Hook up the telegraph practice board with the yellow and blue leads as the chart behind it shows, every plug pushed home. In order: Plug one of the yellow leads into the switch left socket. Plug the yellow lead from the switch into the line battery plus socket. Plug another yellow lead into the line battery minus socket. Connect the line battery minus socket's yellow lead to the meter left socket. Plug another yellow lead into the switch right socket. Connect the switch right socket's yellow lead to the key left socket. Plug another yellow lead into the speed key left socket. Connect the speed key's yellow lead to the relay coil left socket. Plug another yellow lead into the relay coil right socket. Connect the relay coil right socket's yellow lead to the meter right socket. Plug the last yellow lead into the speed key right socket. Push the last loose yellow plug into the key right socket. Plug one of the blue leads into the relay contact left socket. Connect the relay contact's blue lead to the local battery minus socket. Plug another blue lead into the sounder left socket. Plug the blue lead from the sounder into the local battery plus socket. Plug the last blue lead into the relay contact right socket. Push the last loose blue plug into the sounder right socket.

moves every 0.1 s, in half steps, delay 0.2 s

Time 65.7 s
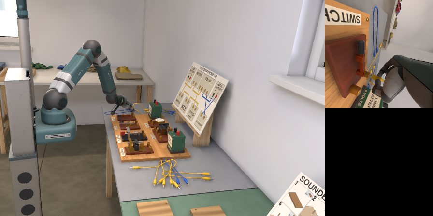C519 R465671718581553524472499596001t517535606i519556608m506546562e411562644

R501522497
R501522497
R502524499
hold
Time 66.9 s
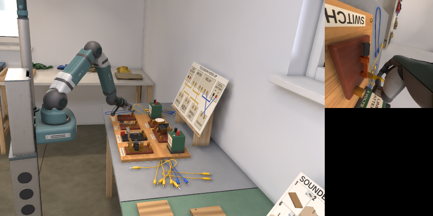C519 R465673718581553524472499596001t517535606i519556608m506546562e412563645

hold
R500500500
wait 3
Rt502515491i503486490
Rt500503499i500497499
Rt500498500i500501500
Rt500496500i500504500
Rt500492499i499510499m500499502
Rt500492500i499510499m500498506
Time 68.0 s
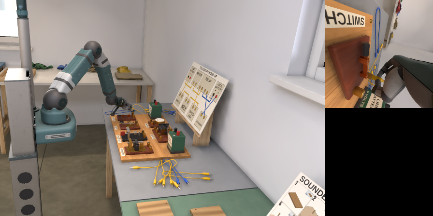C519 R465673718581553524472499596003t517533606i518557609m506546562e412563645

Rt501496501i499506500m500498507
Rt501501501i500501500m500499507
R500500500i500499500m500500506
hold
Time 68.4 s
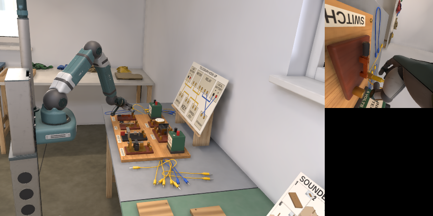C519 R465673718581553524472499596014t517526607i517567608m506543569e412563645

R495494498
R483482493500498500500m500500501
R468464492501496502500
R459446495501496506500
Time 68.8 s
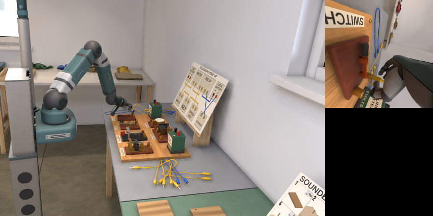C519 R464672718581553525472499596012t517528607i518566608m506543573e412563645

R455448502506500515500
R461470512511508528500
R469494522513514541500
R476504527513518545500
